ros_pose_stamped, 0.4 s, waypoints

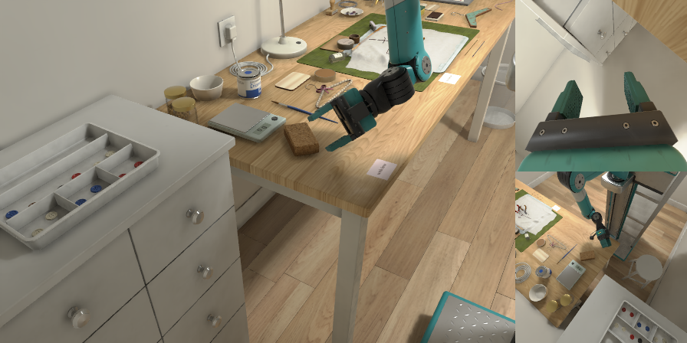R 611 98 121, 49 80 -35, -64 5 -77, 66. Camera 224 842 640, 49 -63 -60, -81 -58 -5
pose: {position: {x: 0.6105, y: 0.0981, z: 0.1206}, orientation: {x: -0.688, y: 0.450, z: 0.016, w: 0.569}}
gripper: {position: 0.0660}

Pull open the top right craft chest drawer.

pose: {position: {x: 0.6426, y: 0.2259, z: 0.0694}, orientation: {x: -0.778, y: 0.313, z: -0.109, w: 0.533}}
gripper: {position: 0.0590}
